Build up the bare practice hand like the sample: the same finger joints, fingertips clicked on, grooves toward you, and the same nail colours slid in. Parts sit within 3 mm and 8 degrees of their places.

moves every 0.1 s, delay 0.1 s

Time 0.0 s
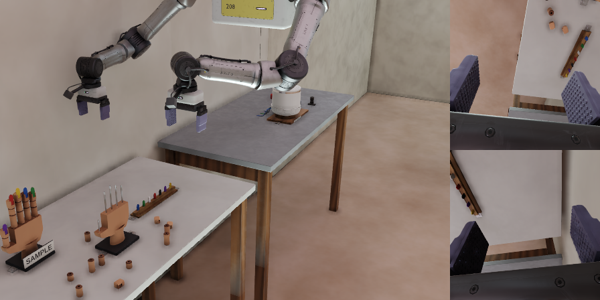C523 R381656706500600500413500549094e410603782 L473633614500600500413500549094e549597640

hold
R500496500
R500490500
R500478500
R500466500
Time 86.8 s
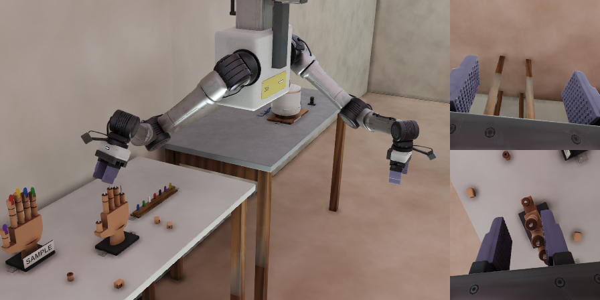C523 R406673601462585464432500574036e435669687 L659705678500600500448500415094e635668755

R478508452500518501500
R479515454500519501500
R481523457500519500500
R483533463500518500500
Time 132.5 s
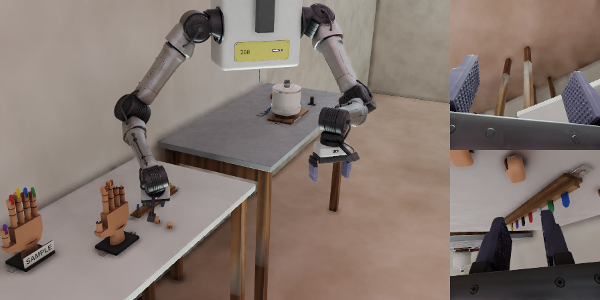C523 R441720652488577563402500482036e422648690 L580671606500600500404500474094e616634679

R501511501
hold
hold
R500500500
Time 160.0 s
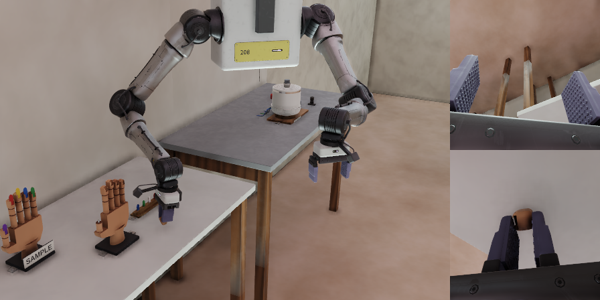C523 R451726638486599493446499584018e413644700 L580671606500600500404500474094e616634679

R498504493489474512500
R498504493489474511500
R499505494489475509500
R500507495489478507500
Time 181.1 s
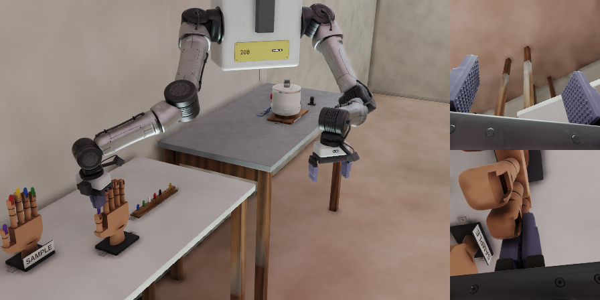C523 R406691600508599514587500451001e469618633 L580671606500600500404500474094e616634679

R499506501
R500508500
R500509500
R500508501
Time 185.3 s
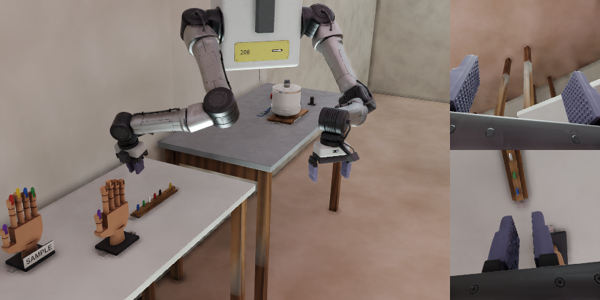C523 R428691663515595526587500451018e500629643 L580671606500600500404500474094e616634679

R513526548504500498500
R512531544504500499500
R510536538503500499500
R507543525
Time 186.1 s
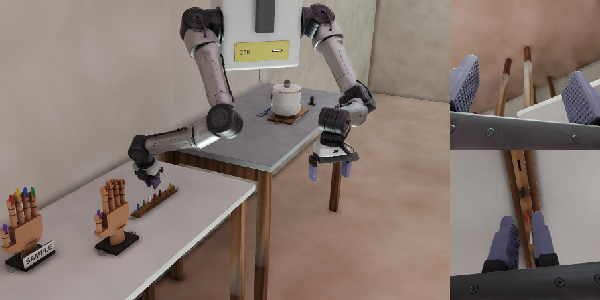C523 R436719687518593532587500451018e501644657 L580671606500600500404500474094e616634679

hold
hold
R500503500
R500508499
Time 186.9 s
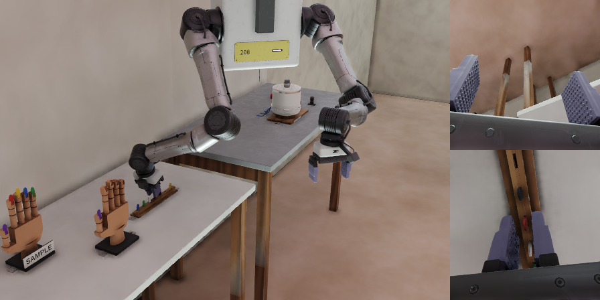C523 R436726687518593533587500451018e499646659 L580671606500600500404500474094e616634679

hold
hold
hold
hold
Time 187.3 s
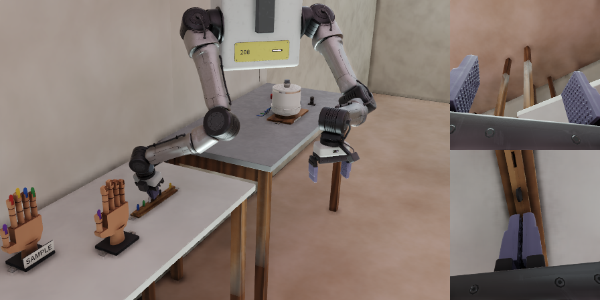C523 R436727687518593532587500451001e499647659 L580671606500600500404500474094e616634679

hold
hold
R500493499
R500484499
R499471498
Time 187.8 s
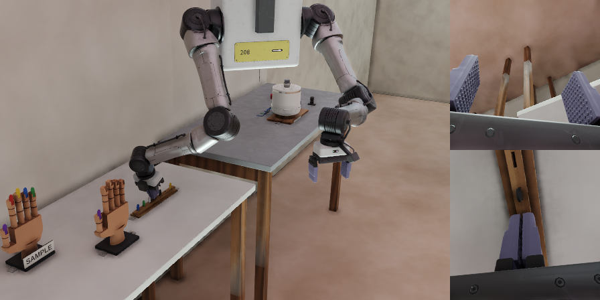C523 R436725687518593532587500451001e500645658 L580671606500600500404500474094e616634679

R499460497
R498452493
R498448488
R495447481501500500500
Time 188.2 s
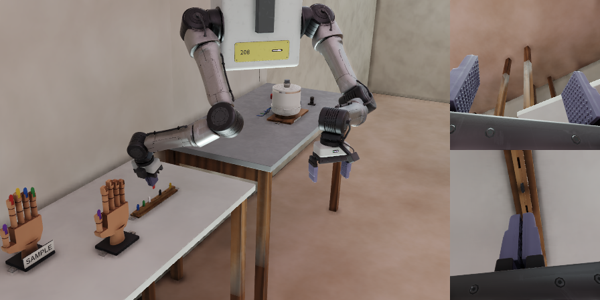C523 R435708685518593532587500451001e503638652 L580671606500600500404500474094e616634679

R493450475
R491456467
R490461460
R489468454e493478481
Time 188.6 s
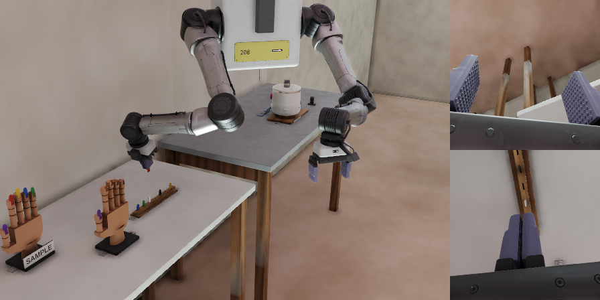C523 R432689673518593533587500451001e502628643 L580671606500600500404500474094e616634679

R487474450
R487478449
R487480449
R487480448
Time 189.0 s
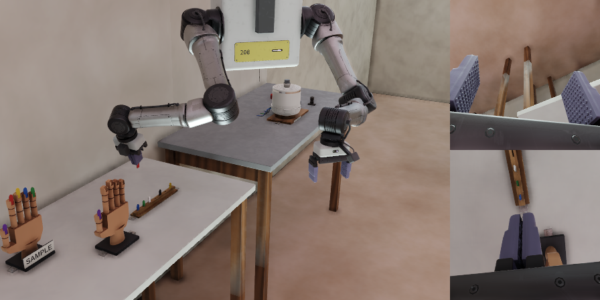C523 R425678653518593533587500451001e496619636 L580671606500600500404500474094e616634679

R487481448
R487480448
R487481448
R487483448
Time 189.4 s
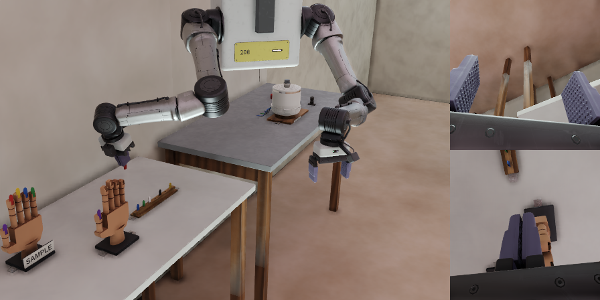C523 R418669632518593533587501451001e488612630 L580671606500600500404500474094e616634679

R487488448
R488497452499500500500
R490507459
R494514474
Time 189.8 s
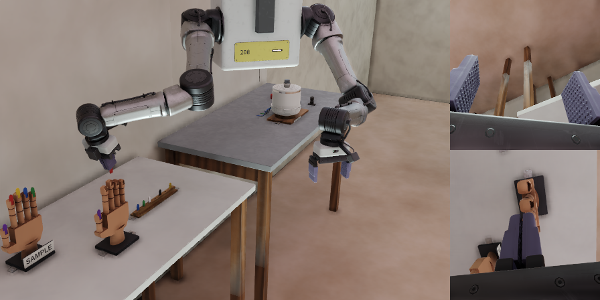C523 R412666612518593533587500451001e476608628 L580671606500600500404500474094e616634679

R497517488
R499512497
R500505500
hold
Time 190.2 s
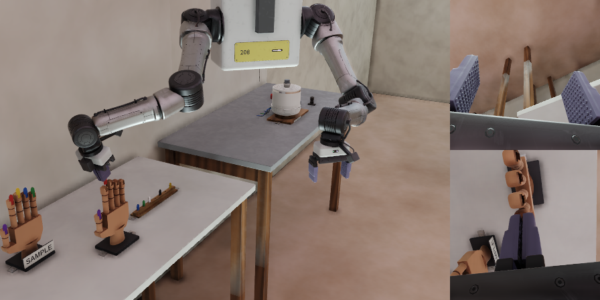C523 R410671607518593533587500451001e472610629 L580671606500600500404500474094e616634679

hold
R500504500499499501500
R499507501
R500509501
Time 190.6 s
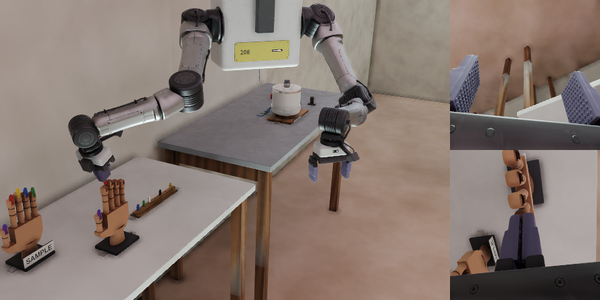C523 R410672607517593532588501452001e473610629 L580671606500600500404500474094e616634679

R500509500
R500510500
R500509500
R500506501
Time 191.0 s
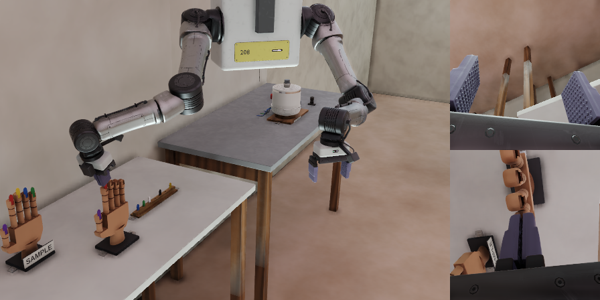C523 R410676607517593532588501452001e472612630 L580671606500600500404500474094e616634679

hold
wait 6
R500501501500500500517
hold
hold
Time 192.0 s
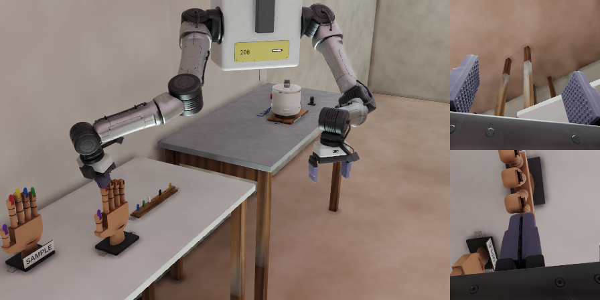C523 R410677607517593532588501452001e472613630 L580671606500600500404500474094e616634679

hold
hold
hold
hold
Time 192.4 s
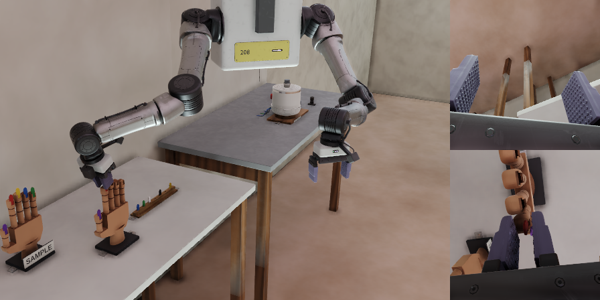C523 R410677607517593532588501452018e472613630 L580671606500600500404500474094e616634679

hold
hold
R501492500
R501484502
R503476509e515487496
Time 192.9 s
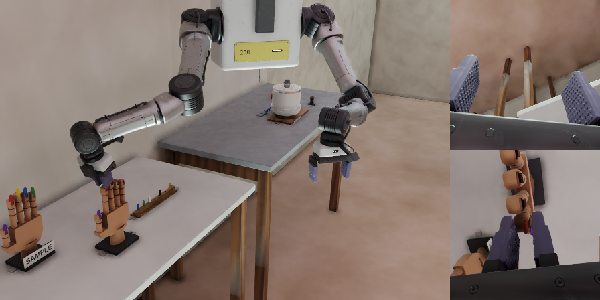C523 R410674608517593532588501452018e473611629 L580671606500600500404500474094e616634679

R506474520499500500500
R511484533
R514500544499500501500
R515515550499500501500
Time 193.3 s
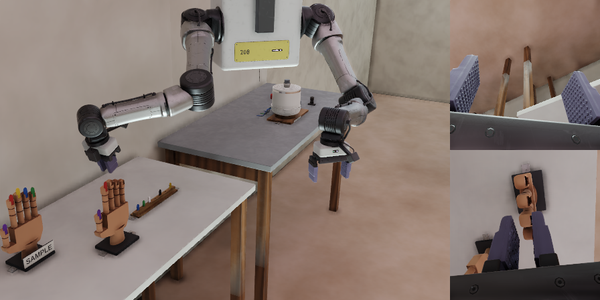C523 R415667619516594530587500451018e484610629 L580671606500600500404500474094e616634679

R515523550499500501500
R515527549499500501500
R515528548498500501500
R514528548
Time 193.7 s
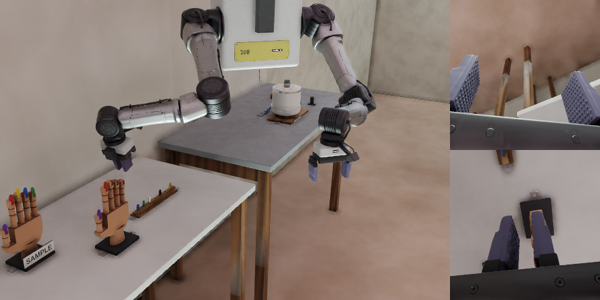C523 R422678639515595527587500452018e495618635 L580671606500600500404500474094e616634679

R514528547498500501500
R514528547498500501500
R515529547498500501500
R514528547498500501500
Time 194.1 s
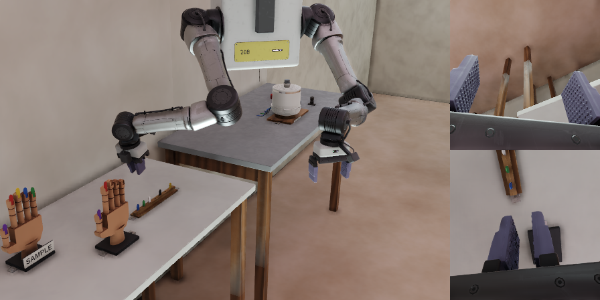C523 R430690659513596525587500451018e503627642 L580671606500600500404500474094e616634679

R514528547498500501500
R514528547498500501500
R515528547498500501500
R515528547
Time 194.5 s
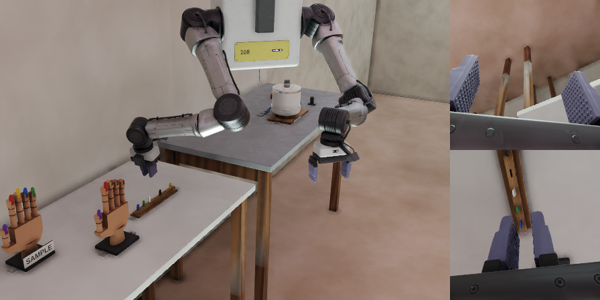C523 R437701678512597522587500451018e509635652 L580671606500600500404500474094e616634679

R514528547498500501500
R514528547
R514527547498500501500
R514526544
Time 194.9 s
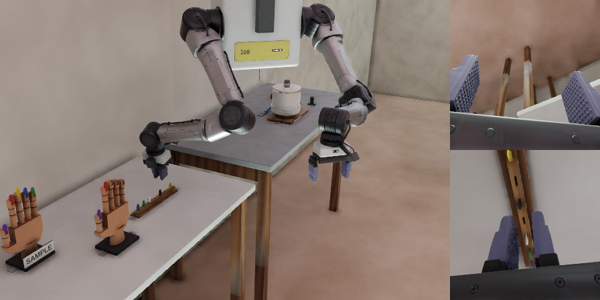C523 R444713697510598519587500451018e513643663 L580671606500600500404500474094e616634679

R512524540e502513520
R509518530499500500500e497507507
R505511519e496503501
R503505508e498501501
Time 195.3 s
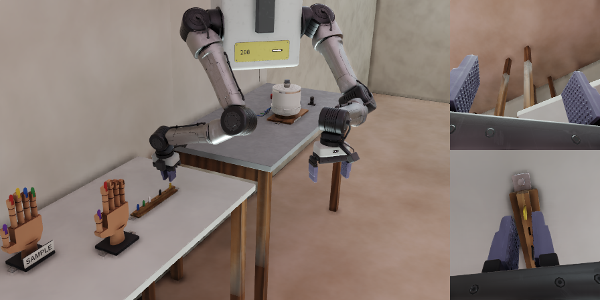C523 R448721710510598518587500452018e513647668 L580671606500600500404500474094e616634679

hold
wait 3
R500500500
R500504500
R500510500500501500500
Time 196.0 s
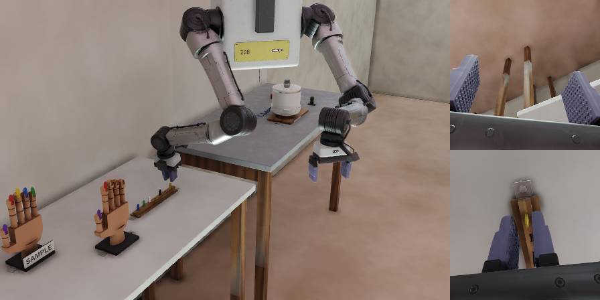C523 R449721710510598518587500452018e513647668 L580671606500600500404500474094e616634679

R500514500500501500482
R500514500
R500510500
hold
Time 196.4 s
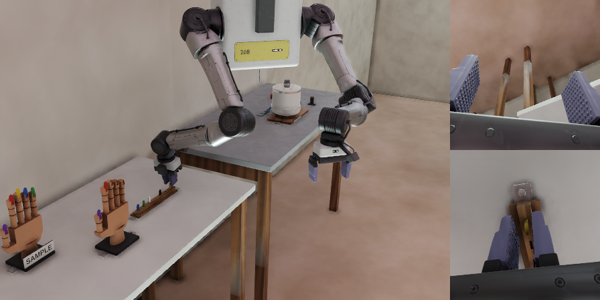C523 R449727710510598518587500451018e512649670 L580671606500600500404500474094e616634679

hold
hold
hold
hold
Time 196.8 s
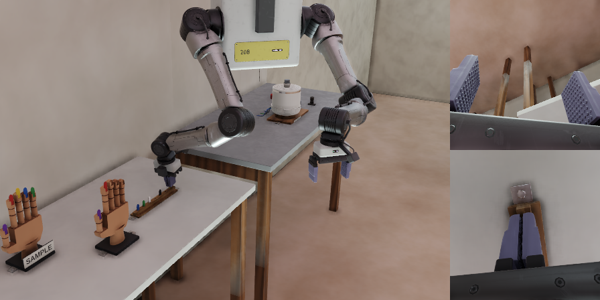C523 R449727710510598518587500451001e512649670 L580671606500600500404500474094e616634679

hold
R500493500
R500486499
R498481494
R496479487
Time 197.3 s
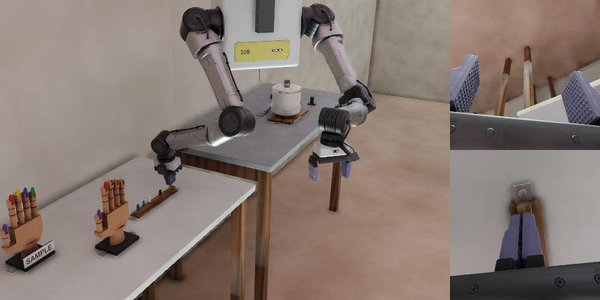C523 R449723710510598518587500451001e513647668 L580671606500600500404500474094e616634679

R492475475
R490471463
R487469456
R487469454
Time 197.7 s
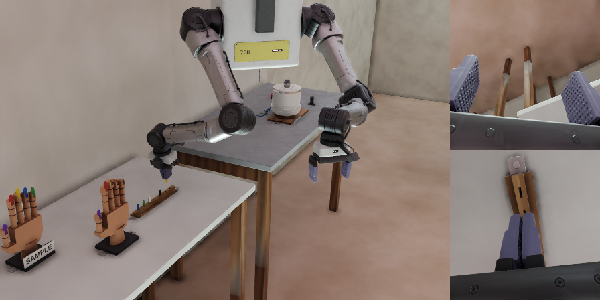C523 R445712699510598518587500451001e511640658 L580671606500600500404500474094e616634679

R486471454
R487471453e495478475
R486471453
R486471454
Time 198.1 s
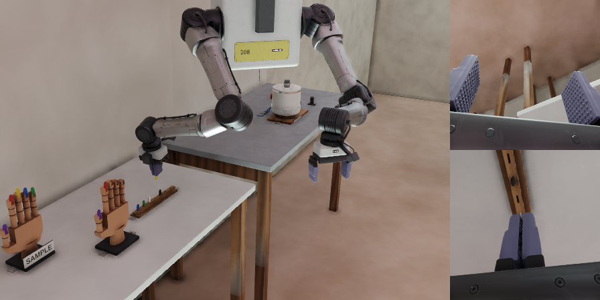C523 R438700680510598518587500451001e508631647 L580671606500600500404500474094e616634679

R486471454
R486470453
R486471453
R486471453
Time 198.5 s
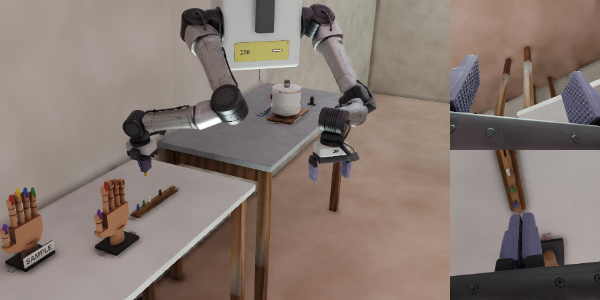C523 R431688661510598518587500451001e504620638 L580671606500600500404500474094e616634679

R487471453
R487470453
R486471453
R486471453
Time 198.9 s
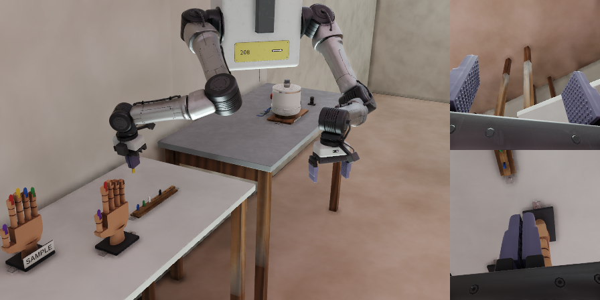C523 R425677644510598518587500451001e500612633 L580671606500600500404500474094e616634679

R486473452
R486477452
R487488456500499500500
R489499463
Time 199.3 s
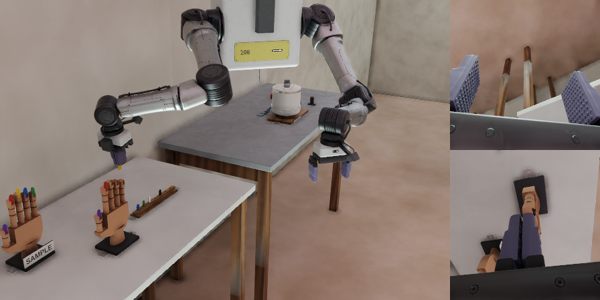C523 R417665622510598518587500451001e490603627 L580671606500600500404500474094e616634679

R494509477
R497514489
R500511498
R500505500
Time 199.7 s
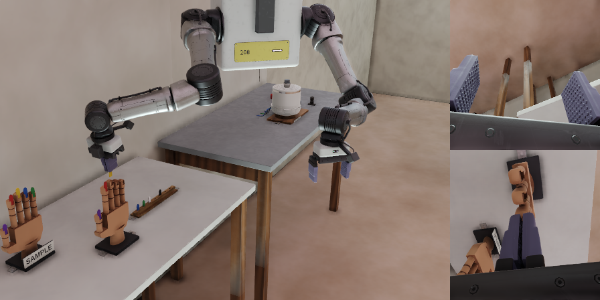C523 R414668614510598519587500451001e486605627 L580671606500600500404500474094e616634679

hold
hold
R500503500499500500500
R500506500498500500500
